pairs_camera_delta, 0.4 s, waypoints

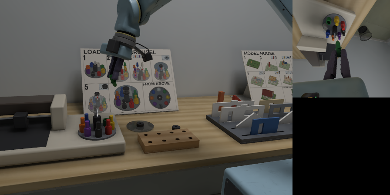R -94 -65 670, -29 96 5, 70 25 -67, 10. Camera 358, 4 -96 -29

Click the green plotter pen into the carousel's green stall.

position x=-23 y=+60 z=+45 rotation rx=-16.0 ry=+4.3 rz=+20.3 grip=-10
